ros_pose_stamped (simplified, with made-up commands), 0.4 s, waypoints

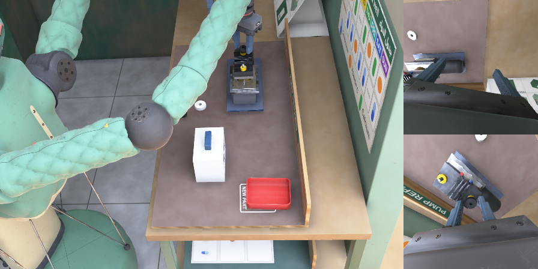R 665 460 190, -1 0 -100, -93 37 0, 37. L 534 619 237, 0 0 -100, 0 100 0, 110. Camera 1005 -724 1125, -27 62 -73, 95 31 -9
right_pose: {position: {x: 0.6645, y: 0.4603, z: 0.1903}, orientation: {x: 0.560, y: -0.828, z: -0.001, w: 0.003}}
right_gripper: {position: 0.0371}
left_pose: {position: {x: 0.5338, y: 0.6194, z: 0.2371}, orientation: {x: 0.001, y: -1.000, z: 0.001, w: 0.001}}
left_gripper: {position: 0.1100}

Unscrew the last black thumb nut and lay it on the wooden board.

right_pose: {position: {x: 0.6637, y: 0.4595, z: 0.1916}, orientation: {x: 0.324, y: -0.946, z: -0.002, w: 0.001}}
left_pose: {position: {x: 0.5330, y: 0.6190, z: 0.2377}, orientation: {x: 0.001, y: -1.000, z: 0.000, w: 0.000}}
